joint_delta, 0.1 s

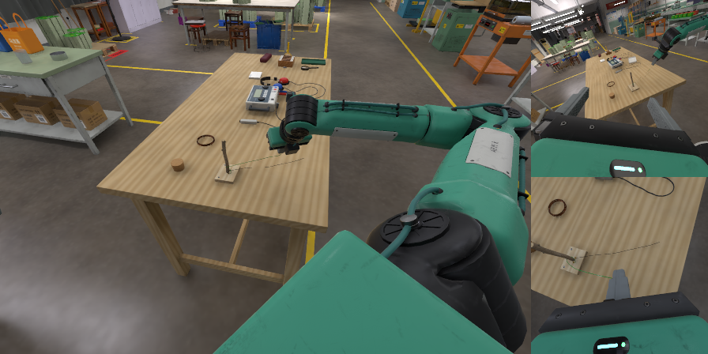R joints 46 86 -47 128 56 -78 -110, 509 -471 151, 49 -24 -84, -44 -90 0, 0. L joints 47 36 -17 124 -94 67 -31, 535 105 372, 37 -90 -25, -87 -24 -42, 110. Torso joints 604. Camera 115 -56 579, 54 -48 -69, -66 -75 0

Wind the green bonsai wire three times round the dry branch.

R499496501469494509486500 L500500500501500500500500
